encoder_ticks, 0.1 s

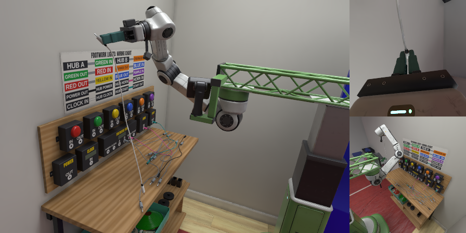R joints 3 113 -43 85 -113 76 -145, 729 423 721, 59 76 -26, -79 62 0, 11. Torso joints 419. Base. Camera 210 1095 753, 32 -89 -33, -92 -37 9
2087,3333,1559,3015,758,2909,397,11,419,0,0,2048

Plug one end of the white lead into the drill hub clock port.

2087,3333,1559,3015,758,2909,397,0,419,0,0,2048
